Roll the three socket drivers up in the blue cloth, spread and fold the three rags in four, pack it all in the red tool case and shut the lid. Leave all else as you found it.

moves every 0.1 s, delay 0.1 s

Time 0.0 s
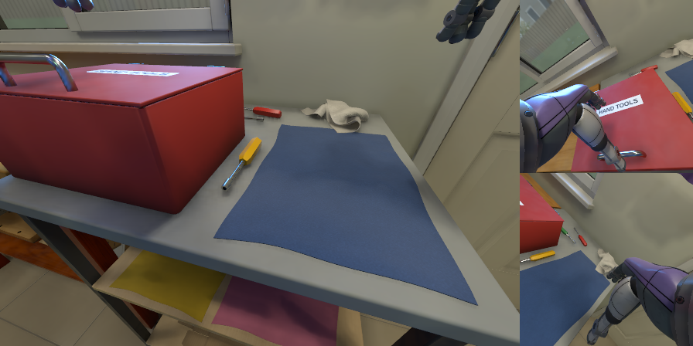C534 R553499309500600500496500600096t515488623i521606624m504606625r487607622e604504266 L440491323500600500504500400096t515512623i521394624m504394625r487393622e401499270 E498534

hold
R500499500 L500498500
R500495499e500495499 L500495499e500495499
R500490499e500491498 L500490499e500491498
R500486498e500487498 L500486498e501487498
R500483499e499484498 L500483499e502484498
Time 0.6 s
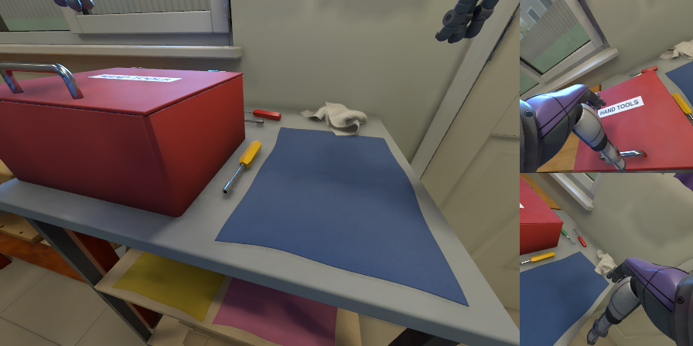C534 R553499310500600500496500600096t515488623i521606624m504606625r487607622e604505267 L440491324500600500504500400096t515512623i521394624m504394625r487393622e401500271 E498534

R500479500e499480497 L500479500e502480497
R500475500501500500500e498477497 L500475500501500500500e503477497
R500472499e496476499 L500472499e505476498
R500475499e496478499 L500475500e505478499
R500477500e497478498 L500477500e504478498
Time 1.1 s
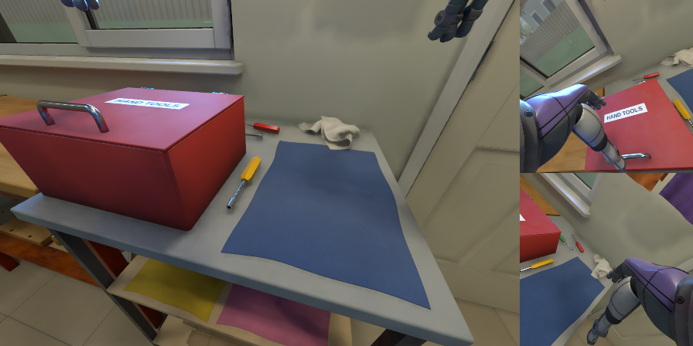C534 R553499313500600501496499600096t515488623i521606624m504606625r487607622e602506269 L440490327500600501504501400096t515512623i521394624m504394625r487393622e403501273 E498534

R500480501e498480498 L500480500e503480498
R500480500e498481498 L500480500e503480498
R500482500e499482498 L500482500e503482499
R500481501e498481499 L500480500e503481499
R500478501e498479499 L500478500e503479498
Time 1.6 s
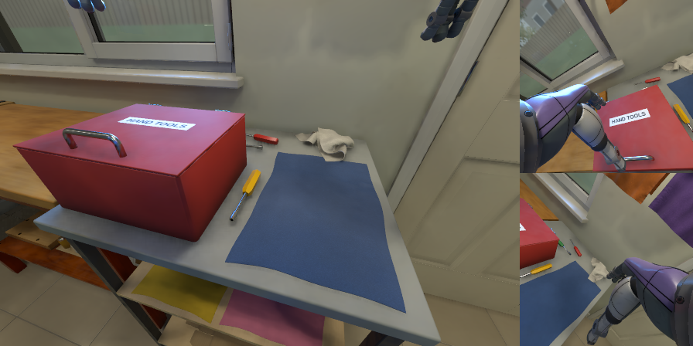C534 R553499316500600501496499600096t515488623i521606624m504606625r487607622e601507272 L439491330500600501504501400096t515512623i521394624m504394625r487393622e404502275 E498534

R500479500e498479498 L500480500e503479498
R500480500e499480498 L500480500e503480498
R500480500e499481498 L500480501e503481499
R500478500e498479499 L500478501e504479499
R500479500e498479498 L500479500e503479498
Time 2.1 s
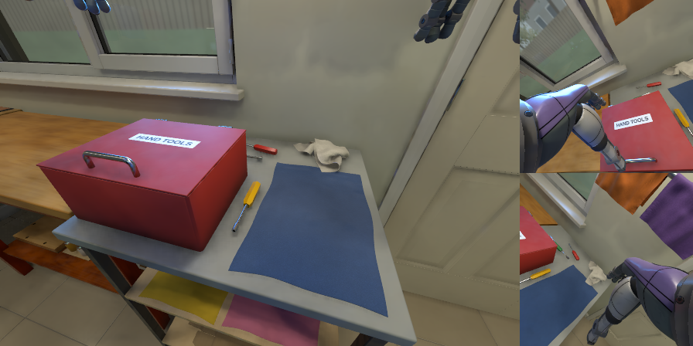C534 R553500319500600501496499600096t515488623i521606624m504606625r487607622e600508274 L439491333500600501504501400096t515512623i521394624m504394625r487393622e406502277 E498534

R500479500e498480498 L500480500e503480498
R500482500e499483499 L500483500e502483499
R500481500e498481499 L500480500e503481499
R500481500e498481499 L500479500e503480499
R500480500e499480498 L500479500e502480499
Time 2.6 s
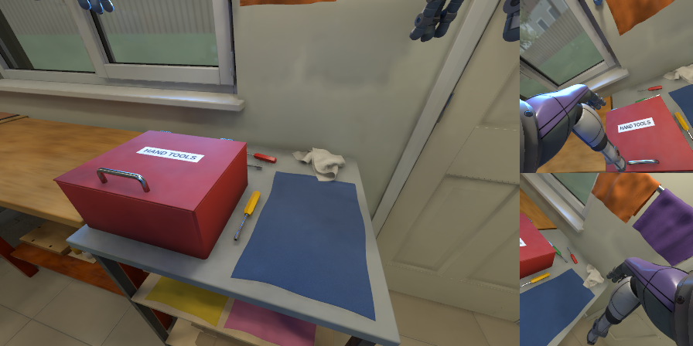C534 R553499322500600501496499600096t515488623i521606624m504606625r487607622e599508275 L439490336500600501504501400096t515512623i521394624m504394625r487393622e407502279 E498534

R500477500e498478498 L500478500e503478499
R500479501e498479498 L500480500e502480498
R500479500e498480499 L500479500e503480498
R500481500e499481499 L500480500e503481499
R500479500e499479498 L500478500e503479499
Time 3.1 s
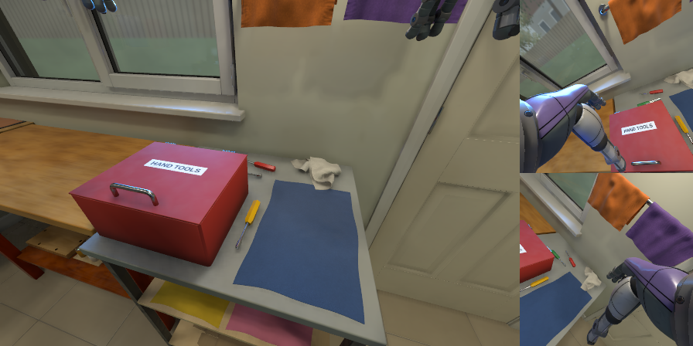C534 R553499324500600501496499600096t515488623i521606624m504606625r487607622e598508277 L439490338500600501504501400096t515512623i521394624m504394625r487393622e409502280 E498534

R500477500e499477498 L500478500e503478498
R500476500e498477498 L500477500e504478498
R500478500e498478498 L500478500e504479498
R500481500e499480497 L501481501e503481499
R500484501e501481496 L500483501e501483498
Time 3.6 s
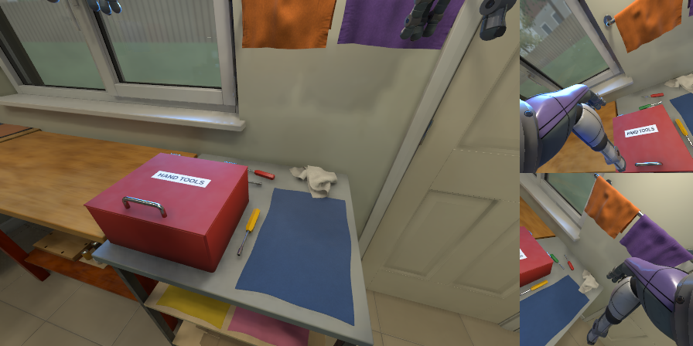C534 R553499327500600501496499600096t515488623i521606624m504606625r487607622e597508279 L439491341500600501504501400096t515512623i521394624m504394625r487393622e411503283 E498534

R500487501e502483496 L500487501e500485498
R500492501e501489497 L500492501e500490499
R500496501499500500500 L500498502499500500500
R500500501
hold
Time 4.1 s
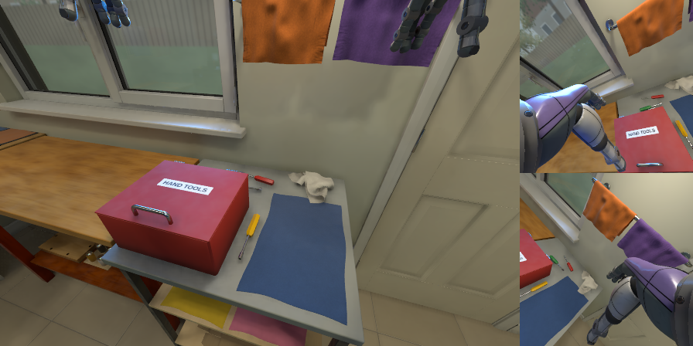C534 R553503331500600500496500600096t515488623i521606624m504606625r487607622e597509280 L439494345500600500504500400096t515512623i521394624m504394625r487393622e411505285 E498534

L500498499
hold
hold
E497493
R500499500 E489471
E477438
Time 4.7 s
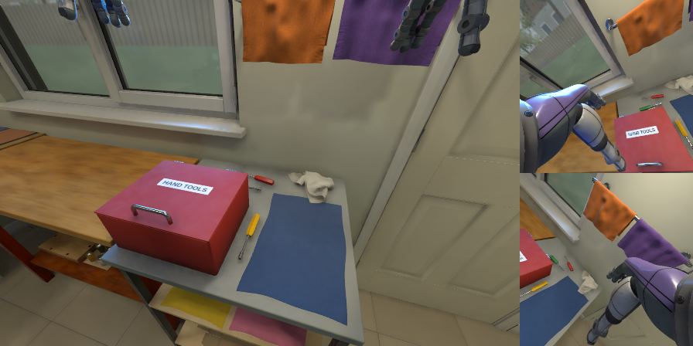C534 R552503331500600500496500600096t515488623i521606624m504606625r487607622e597509281 L439494345500600500504500400096t515512623i521394624m504394625r487393622e411504285 E498534

E466407
E460391
E461395
E470420
hold
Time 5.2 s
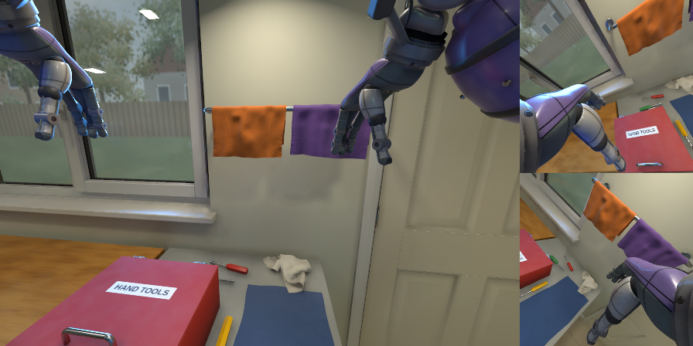C510 R536511338500600500481500598096t515488623i521606624m504606625r487607622e588518295 L422502334500600500519500402096t515512623i521394624m504394625r487393622e404513271 E489509

hold
hold
hold
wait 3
E506503
E525512
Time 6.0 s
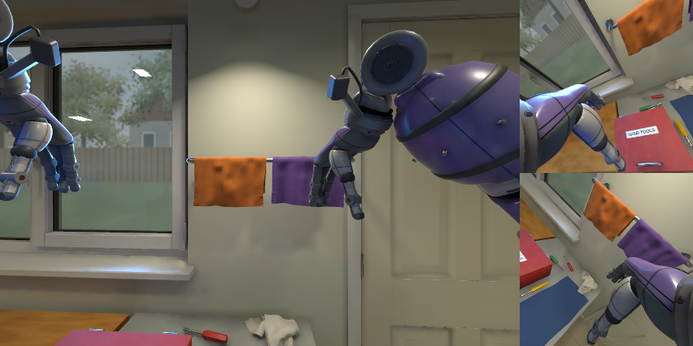C500 R530514340500600500475500597096t515488623i521606624m504606625r487607622e584521301 L416505330500600500525500403096t515512623i521394624m504394625r487393622e401516266 E485500

E555527
E589544
E619560
E641571
E651576
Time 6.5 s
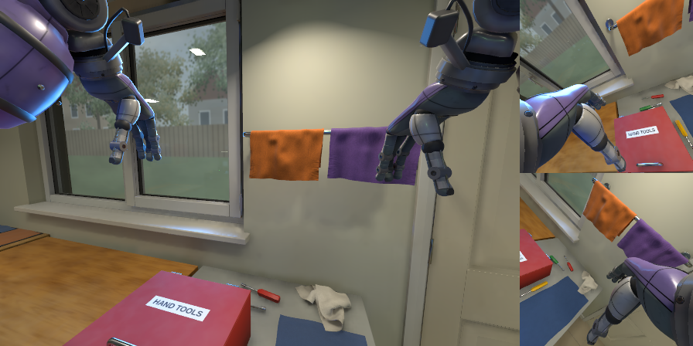C509 R561511325500600500505500600096t515488623i521606624m504606625r487607622e601518270 L450502349500600500495500400096t515512623i521394624m504394625r487393622e416513292 E503509

E650575
E638569
E615557
E581540
hold
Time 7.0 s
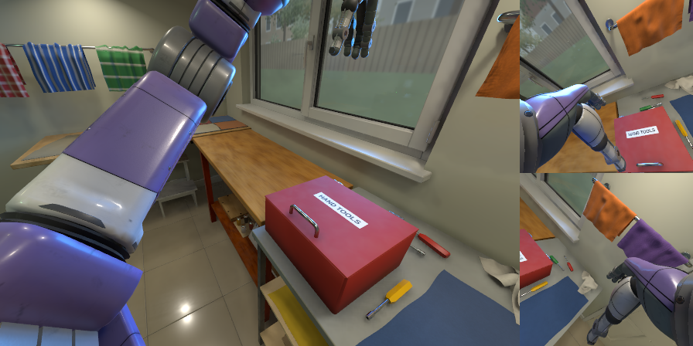C531 R608504256500600500572500569096t515488623i521606624m504606625r487607622e600510189 L543495350500600500428500431096t515512623i521394624m504394625r487393622e480506331 E546530

hold
hold
hold
hold
hold
hold
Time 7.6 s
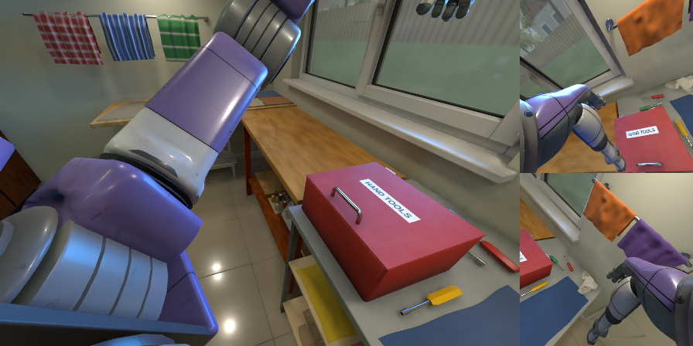C535 R611502239500600500582500557096t515488623i521606624m504606625r487607622e593509174 L561494342500600500418500443096t515512623i521394624m504394625r487393622e496504333 E555535

E496503
E476512
E445527
E410545
E380559
E364567
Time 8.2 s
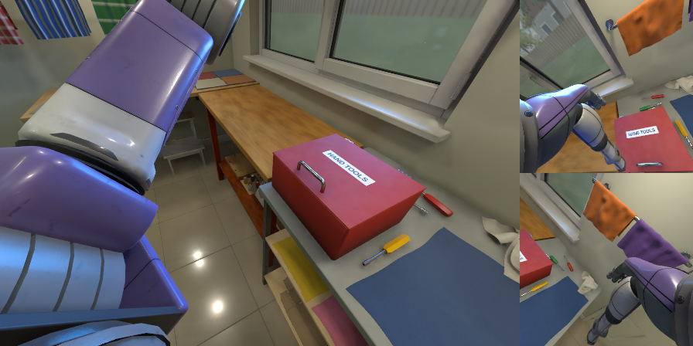C542 R606500266500600500566500575096t515488623i521606624m504606625r487607622e603507199 L533491354500600500434500425096t515512623i521394624m504394625r487393622e472502330 E541542

E361568
E373562
E399549
E437531
hold
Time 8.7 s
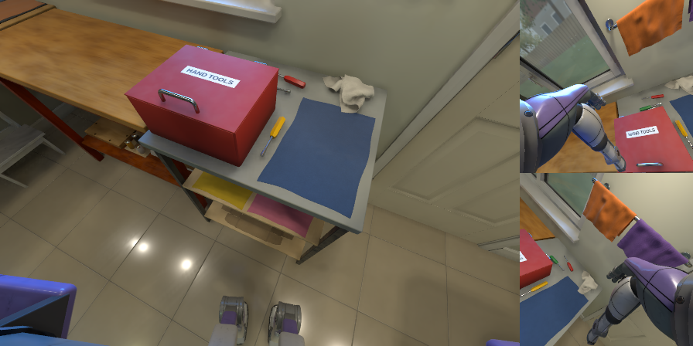C560 R563495329500600500507500600096t515488623i521606624m504606625r487607622e602502274 L451486354500600500493500400096t515512623i521394624m504394625r487393622e417497298 E504560

hold
hold
hold
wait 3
B505501491
B513503475
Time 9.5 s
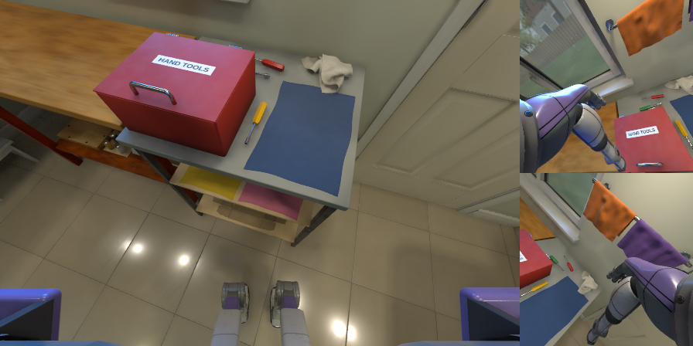C562 R556494333500600500500500600096t515488623i521606624m504606625r487607622e599501282 L443486351500600500500500400096t515512623i521394624m504394625r487393622e413496293 E500562

B523504457
B530505443
B535506434
B534506435
B531505441
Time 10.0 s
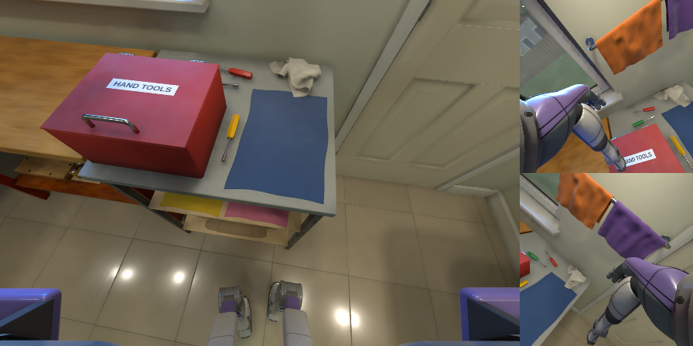C562 R556494333500600500500500600096t515488623i521606624m504606625r487607622e598501282 L443486352500600500500500400096t515512623i521394624m504394625r487393622e412496289 E500562

B525504452
B515503470
B505501489
hold
hold
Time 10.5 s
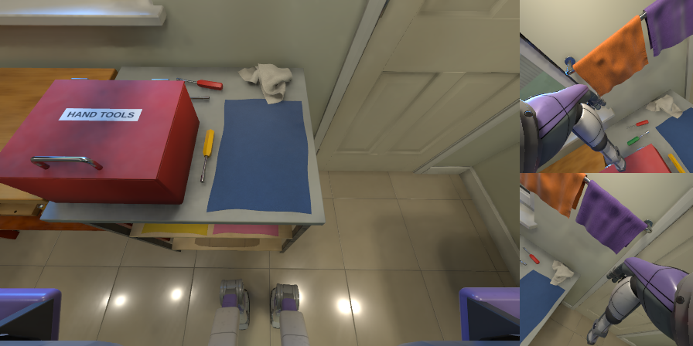C562 R556495333500600500500500600096t515488623i521606624m504606625r487607622e599501281 L443486351500600499500499400096t515512623i521394624m504394625r487393622e413496293 E500562

hold
hold
hold
hold
hold
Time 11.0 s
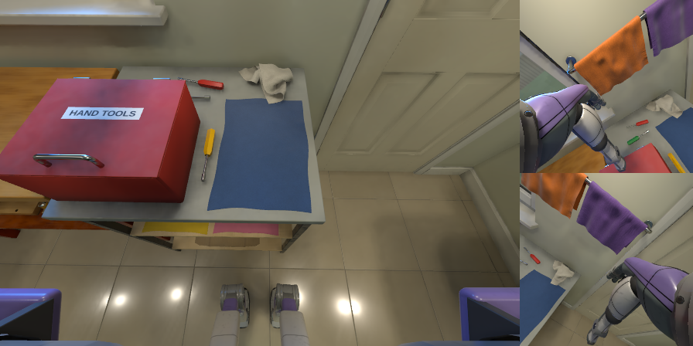C562 R556494333500600500500500600096t515488623i521606624m504606625r487607622e599501281 L443486351500600500500500400096t515512623i521394624m504394625r487393622e413496293 E500562

hold
hold
R494507500501497500500t500502500i500499500r500499500e503500497
R488514499501495500500t500507502i500496501m500498500r500497500e507503494
R484520499502493500500t500504501i500497501m500497500e508504493
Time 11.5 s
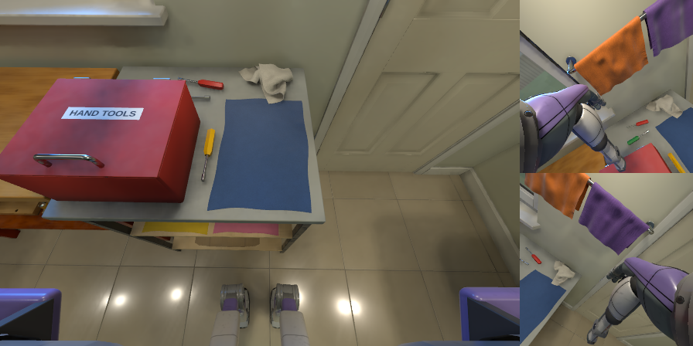C562 R555496333500600501497499600096t515489623i521605625m504606625r487606622e599501281 L443486351500600500500500400096t515512623i521394624m504394625r487393622e413496293 E500562

R482522500502492500500i500498501r500498500e507504494
R480524500502491501500t500499500m500497500r500498500e507510497
R478525500502490501500t500501500i500497500r500498500e505511500
R477529500502490501500t500504501i500499500m500499500r500497500
R476528500502489501500t500511502i500496501m500498500r500496500
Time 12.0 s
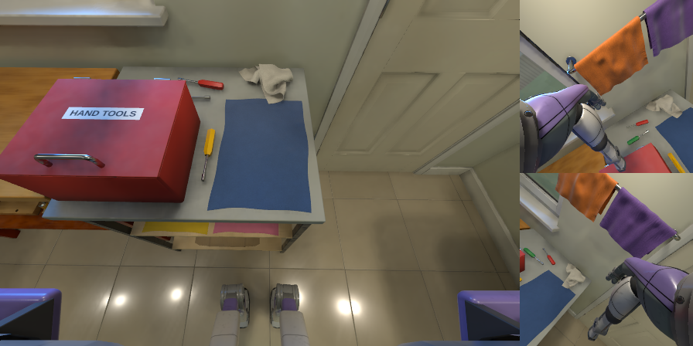C562 R544509334499600504482496598093t515493624i521600626m504602625r488602622e603505279 L443486352500600500500500400096t515512623i521394624m504394625r487393622e413496293 E500562

R475530499503488501500t500502500i500498500m500496500
R474531499503488501500t500506501i500495501m500497500r500496500
R473533500502487501500t500496499i500501499r500498500
R473534500502487501500t500501499i500498499m500495500r500495500
R472534500502487502500
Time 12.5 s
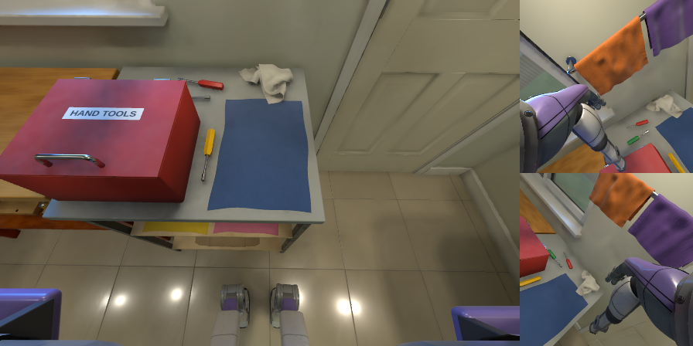C562 R531525334497600508461491592084t515499625i521597626m504599625r488597622e604513281 L443486352500600500500500400096t515512623i521394624m504394625r487393622e413496293 E500562

R472535500502486502500i500496500m500495500r500495500
R471536500502486502500t500503500i500495500m500495500
R472536500502486501500t500506500m500498500r500496500
R471535500502486502500t500502500i500499500m500498500r500498500
R472535500502486502500t500504500i500495500m500495500r500496500e493517508
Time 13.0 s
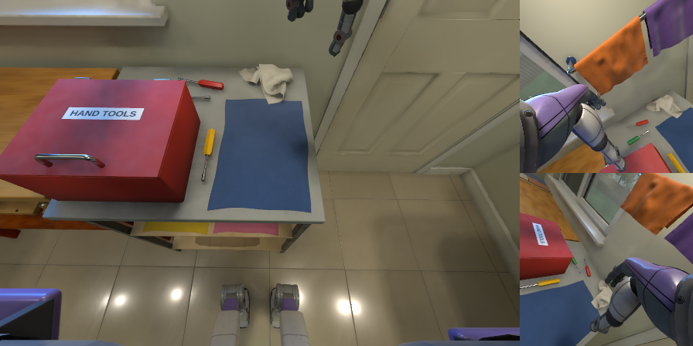C562 R516543333492599511439487578073t515503625i521591625m504592625r488590622e602524286 L443486352500600500500500400096t515512623i521394624m504394625r487393622e413496293 E500562

R473534500502486502500t500504500
R473534500501486501500t500503500i500498500m500499500r500496500
R474534500501486501500t500514500i500494500m500497500r500497500
R474534500501487501500t500503500i500495500m500495500r500496500
R475533501501487502500t500503500m500495500
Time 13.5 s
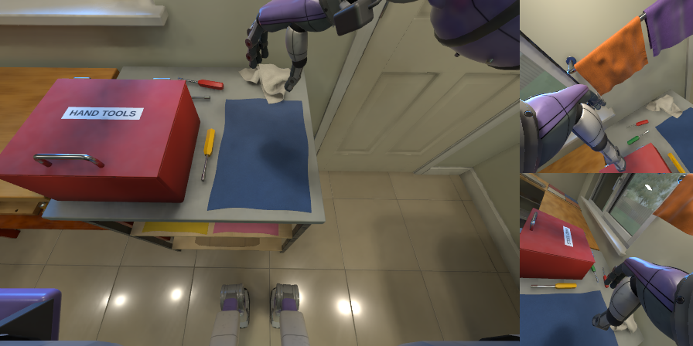C562 R501561333487599510422484560059t515512625i521585625m504587625r488586622e597533290 L443486351500600500500500400096t515512623i521394624m504394625r487393622e413496293 E500562

R474534501501486502500t500503500i500497500m500498500r500496500
R472536501500484501500t501514498i500493499m500497499
R472536500500484501500t500503500i500496500m500495500r500496500e481511511
R479525499501488501500r500497500e488488510
R488515499501493501500e494467509
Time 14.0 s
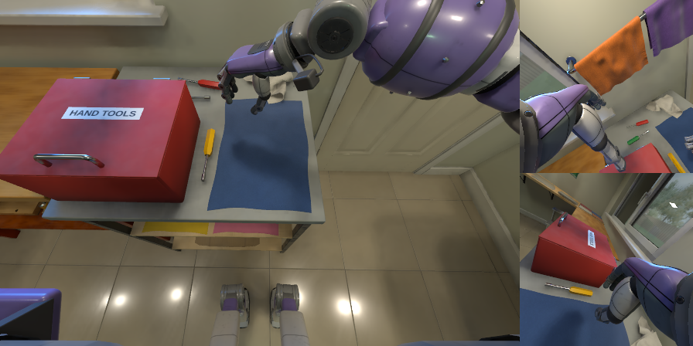C562 R487579333483598507409482538044t516519624i521577625m504580625r488580622e588542296 L443486351500600500500500400096t515512623i521394624m504394625r487393622e413496293 E500562

R488509496500494501500e489446511
R491509497m500499500e480429510
R500505504e480438505
R505503505e490466500
R503502502500501500500e497492500
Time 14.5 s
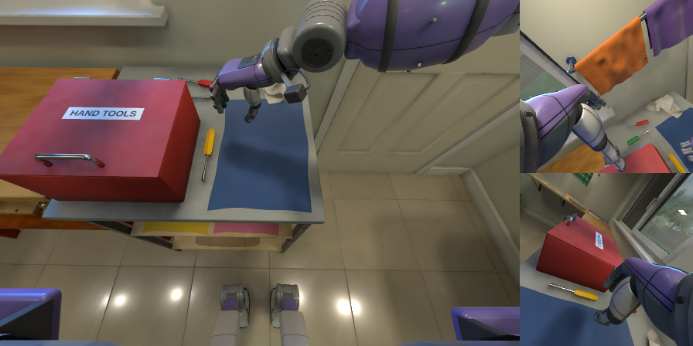C562 R484583334481598506407480531047t515516625i521578625m504578625r488579622e581516300 L443486352500600500500500400096t515512623i521394624m504394625r487393622e413496293 E500562

hold
R500499500
hold
hold
hold
hold
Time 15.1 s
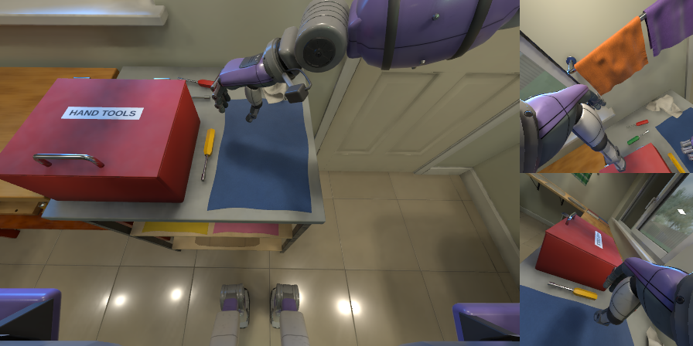C562 R484583333481598506407480532047t515516625i521578625m504578625r488579622e580513300 L443486351500600500500500400096t515512623i521394624m504394625r487393622e413496293 E500562

R499500499499500500500
R497499497496502502500
R495498494492505504500
R493497492488507507500e500500500
R490495489483510509500
R487493488479512511500
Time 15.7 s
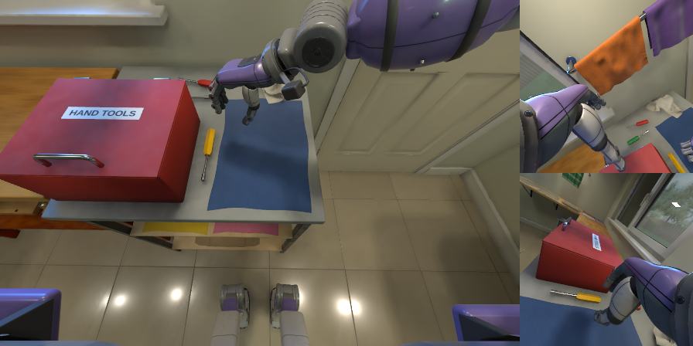C562 R482582331476597497411479539047t515516625i521578625m504578625r488579622e580514300 L443486351500600500500500400096t515512623i521394624m504394625r487393622e413496293 E500562

R485491487475514512500e501507501
R483488488471517514500e499502501
R482485489467520515500e499502501
R482483491464521516500e500506501
R482481495460523517500e501508501
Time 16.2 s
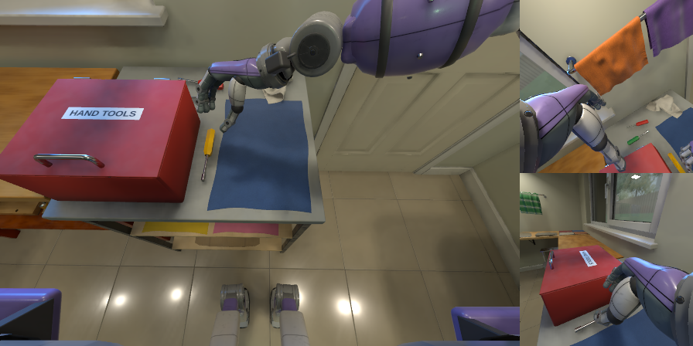C562 R473576323450579465431488571047t515516625i521578625m504578625r488579622e580516301 L443486351500600500500500400096t515512623i521394624m504394625r487393622e413496293 E500562

R484479501457525518500e500508501
R486480506452527519500
R489481512449529519500
R492486518448530518500
R496491523445531518500
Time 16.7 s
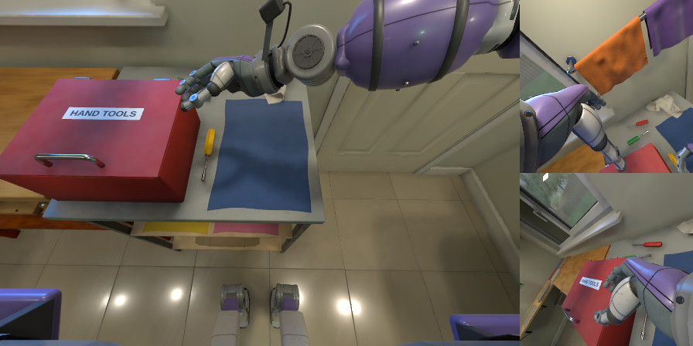C562 R463564324413520456466538586047t515516625i521578625m504578625r488579622e580521301 L443486352500600500500500400096t515512623i521394624m504394625r487393622e413496293 E500562

R501498526443532518500
R506506528442533518500e500511501
R511515527441534517500e500512501
R515524523441534516500
R517531518441535515500
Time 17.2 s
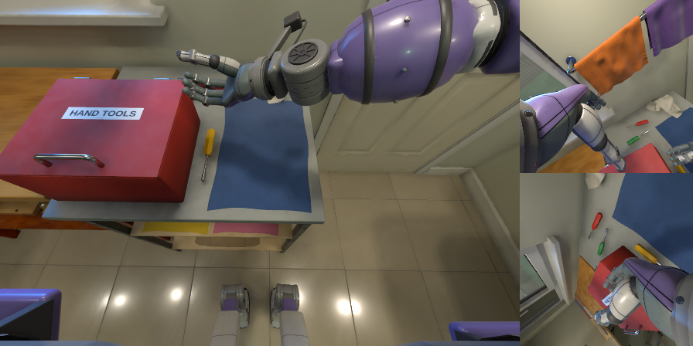C562 R464562340406473520479594526047t515516625i521578625m504578625r488579622e580525302 L443486351500600500500500400096t515512623i521394624m504394625r487393622e413496293 E500562

R519536513443536514500
R519536508445535513500
R517533505447535513500e499512500
R515528503449535514500e498514500
R511523501452534514500e498514500
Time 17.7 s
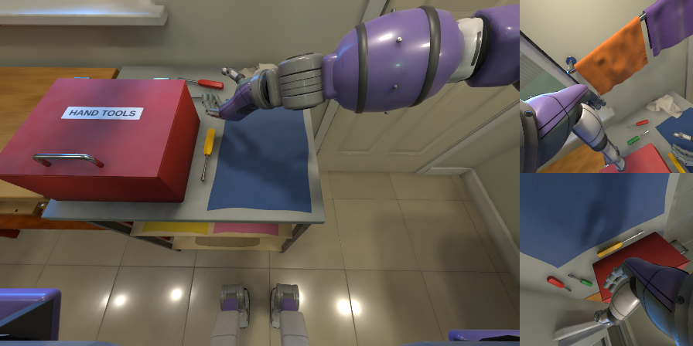C562 R475581349446512584447573456047t515516625i521578625m504578625r488579622e579531302 L443486351500600500500500400096t515512623i521394624m504394625r487393622e413496293 E500562

R508518498454533514500
R505515494456531514500
R503511490458528514500e499513499
R500506488461525512500e499513499
R498503486464522511500
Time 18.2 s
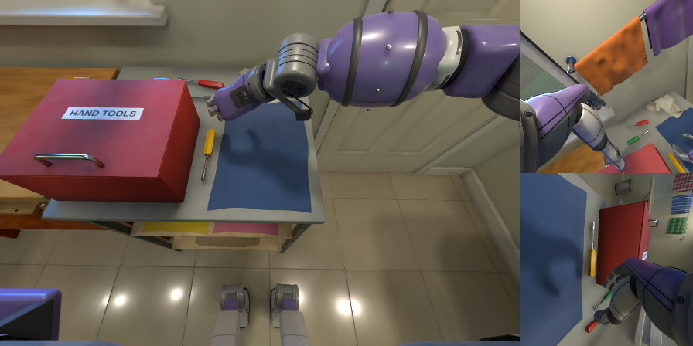C562 R481593347483571569409515461047t515516625i521578625m504578625r488579622e578537302 L443486351500600500500500400096t515512623i521394624m504394625r487393622e413496293 E500562

R496500485467519510500
R496498486470516509500
R496496487473513508500
R496495489478511506500
R496495491481509505500
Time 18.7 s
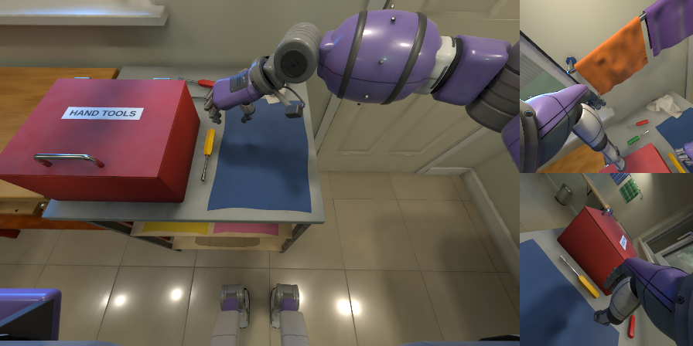C562 R479594337484596523401485494047t515516625i521578625m504578625r488579622e578542301 L443486351500600500500500400096t515512623i521394624m504394625r487393622e413496293 E500562

R496495493485507504500
R498497495490504503500
R499498498495502502500
hold
R500500500
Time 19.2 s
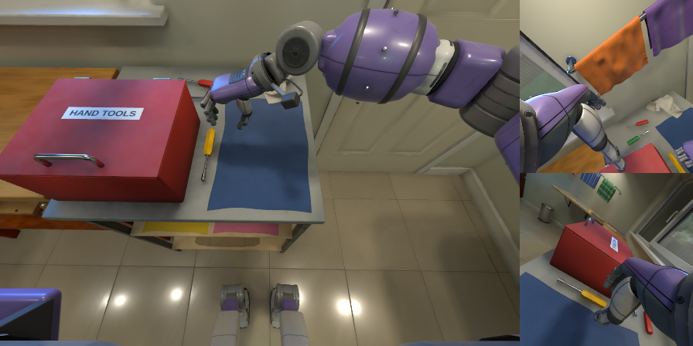C562 R477592333479598502403479509047t515516625i521578625m504578625r488579622e578544301 L443486351500600500500500400096t515512623i521394624m504394625r487393622e413496293 E500562

hold
hold
R495506500500499501500m500501500
R489512500500498502500t500499500i500501500m500502500r500501500
R485517500500497502500
R483519500500496503500t500498500i500502500r500502500
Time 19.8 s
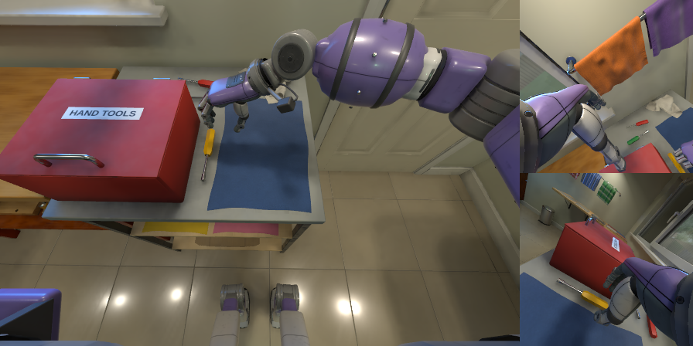C562 R474595333477597502403477507048t515515625i521578625m504579625r488579622e576546301 L443486351500600500500500400096t515512623i521394624m504394625r487393622e413496293 E500562

R484520500500496503500
R485520500501496503500m500501500
R487519500
R490518500500499501500
R493516501
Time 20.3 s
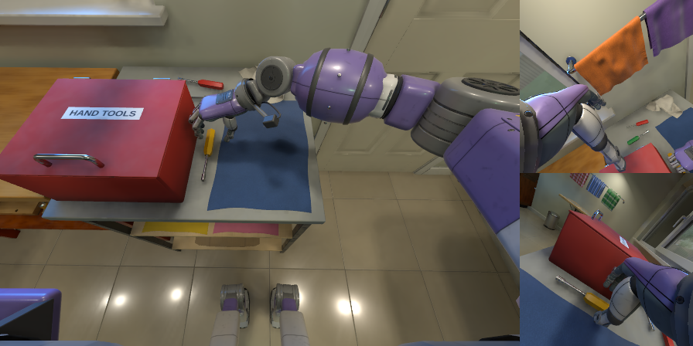C562 R467605333473596500404473501051t515514625i521580625m504580625r488581622e568555301 L443486351500600500500500400096t515512623i521394624m504394625r487393622e413496293 E500562

R496516500
R497514500
R498513500
R498510500
R498508500t500501500r500499500
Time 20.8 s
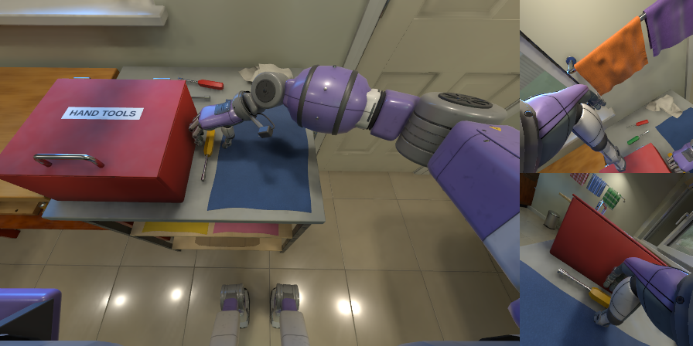C562 R465612333473596500404473501051t515514625i521580625m504580625r488581622e565560300 L443486351500600500500500400096t515512623i521394624m504394625r487393622e413496293 E500562

R498505500i500499500m500499500
R498504500t500503500i500497500m500497500r500497500
R498505500500499500500i500498500m500499500r500494500
R498505500t500508499i500496500m500498500
Rt500504500i500496500m500496500
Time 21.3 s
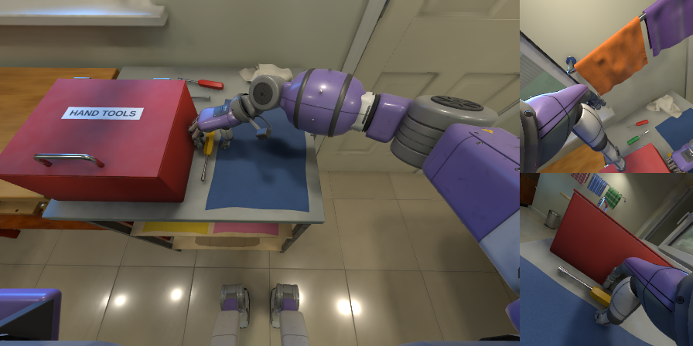C562 R464614334473596500404473501047t515516624i521578625m504579625r488576622e563561300 L443486351500600500500500400096t515512623i521394624m504394625r487393622e413496293 E500562

R498505499t500504500i500495500m500495500r500495500
Rt500502501i500495500m500495500
R498504499t500502500i500496500m500495500
Rt500503500i500495500m500495500r500497500
R499504500t500499500i500499500m499500500r500497500
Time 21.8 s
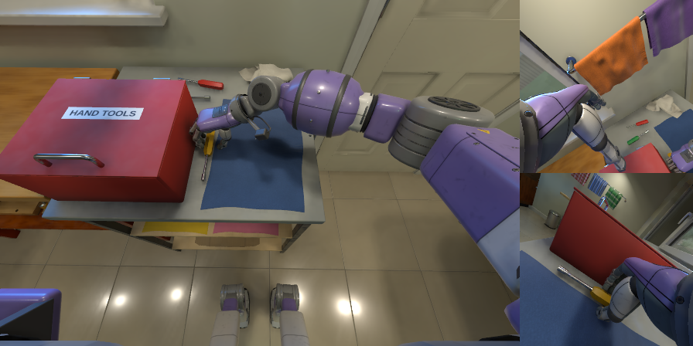C562 R463614334473596500404473501032t515524624i521571625m504572625r488571622e562562300 L443486351500600500500500400096t515512623i521394624m504394625r487393622e413496293 E500562

Rt501504500i500497500m500499500r500495500
Rt501510498i500494498m500498499
Rt501515497i500491498m500495499
Rt501513497i500491498m500495499r500498500
Rt501508498i500494499
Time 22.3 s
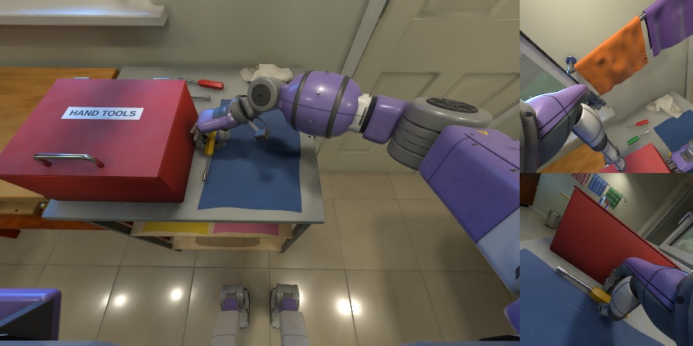C562 R463615334473596500404473500021t515531623i521567625m504568624r488566622e562562300 L443486351500600500500500400096t515512623i521394624m504394625r487393622e413496293 E500562

Rt500506499
Rt500504499i500495499m500499500
Rt500502500i500496500
Rt500501500i500497500
Rt500505499i500495499m500498500
Rt501511497i500491498m500496499r500497499
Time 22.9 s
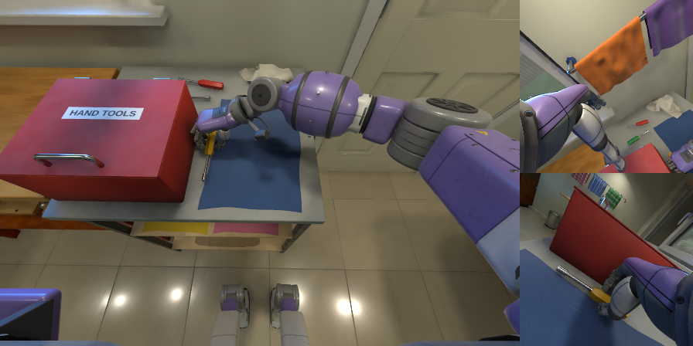C562 R463615334473596500404473500021t515530624i521566626m504567625r488565622e562562300 L443486351500600500500500400096t515512623i521394624m504394625r487393622e413496293 E500562

Rt501514496i500489497m500495499
Rt501514496
Ri499490497
Rt501515496
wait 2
R501497500500501499500e502493503
R501491499e503489504
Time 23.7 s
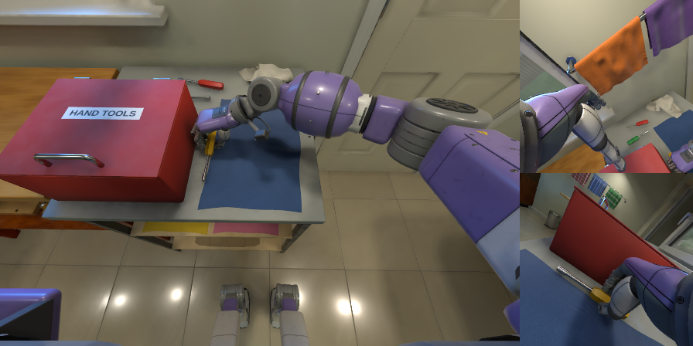C562 R463615334473596500404473500020t515531624i521565625m504566625r488565622e562562300 L443486351500600500500500400096t515512623i521394624m504394625r487393622e413496293 E500562

R501485500500501499500
R502483500500502499500
R503485500500502498500
R504488500500502498500
R504492500500503498500
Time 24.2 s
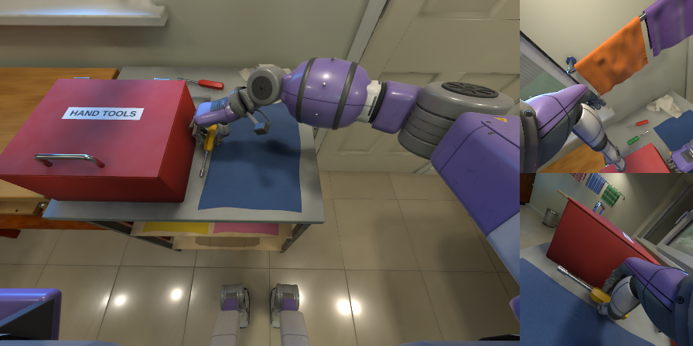C562 R464609334475597501403475503020t515531624i521565625m504565625r488564621e564556302 L443486352500600500500500400096t515512623i521394624m504394625r487393622e413496293 E500562

R505495499499504498500
R506496498499506498500
R508497498500507498500
R509497497500509498500
R510497497500510499500e512488500
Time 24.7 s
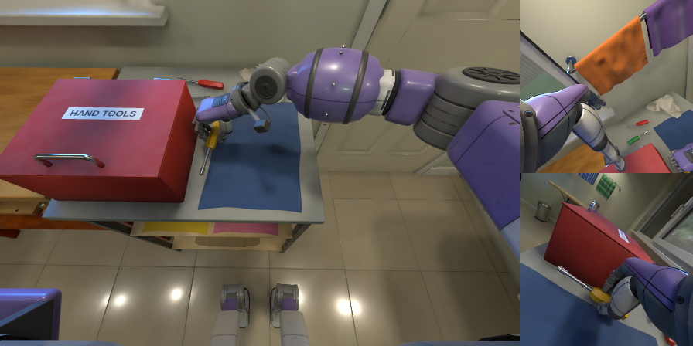C562 R467606333479598502403479512020t515531624i521565625m504565625r488564621e568552303 L443486352500600500500500400096t515512623i521394624m504394625r487393622e413496293 E500562

R511497496500511498500
R512497496499513498500
R512497495499514498500
R513498495499514498500
R513498495499515498500
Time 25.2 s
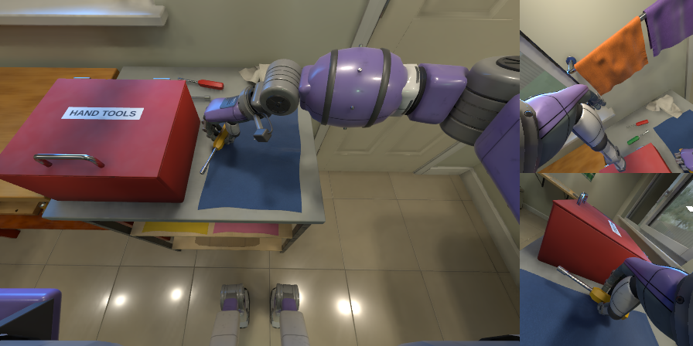C562 R473604331483598506407482532020t515531624i521565625m504565625r488564621e574549301 L443486351500600500500500400096t515512623i521394624m504394625r487393622e413496293 E500562

R513499495499516498500
R513499495499516498500
R514499495499516498500
R514498495499516499500
R513499495499516499500
